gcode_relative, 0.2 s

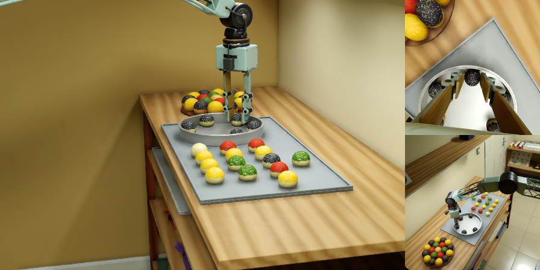R 1049 342 51, 1 0 -100, 71 -71 1, 45. Base. Camera 520 -1830 630, 18 94 -28, 98 -19 -2

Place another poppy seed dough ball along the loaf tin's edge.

G91 G1 X0.2 Y0.2 Z-1.0 A0.0 B0.0 C0.0 S52.8
